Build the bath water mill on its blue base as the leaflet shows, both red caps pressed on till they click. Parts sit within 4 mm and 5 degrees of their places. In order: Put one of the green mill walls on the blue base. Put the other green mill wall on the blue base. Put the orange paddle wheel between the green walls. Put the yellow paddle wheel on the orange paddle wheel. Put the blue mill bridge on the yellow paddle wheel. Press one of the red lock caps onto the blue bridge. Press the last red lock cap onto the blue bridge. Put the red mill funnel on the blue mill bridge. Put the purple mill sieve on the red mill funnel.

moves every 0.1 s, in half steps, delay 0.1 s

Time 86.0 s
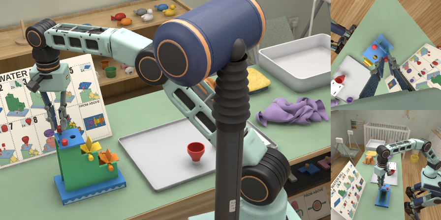C532 R415707561501600498401501510015e492637521

R500508500
R500510500
R500512500
R502512501
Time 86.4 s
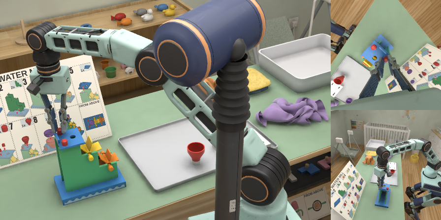C532 R415709561501600498401501510015e492637521

hold
hold
hold
R499510502
R499514502
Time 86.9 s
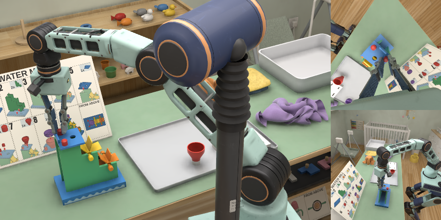C532 R415709561501600498401501510015e492637521

R500516500
R500520500499500497500
hold
hold
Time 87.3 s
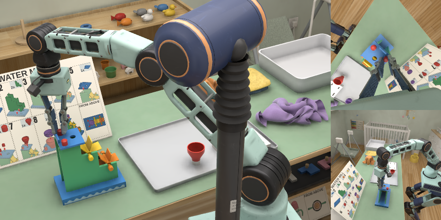C532 R415710561501600498401501510015e492638521

hold
R502512501
R502504501
R502498501
R502492501
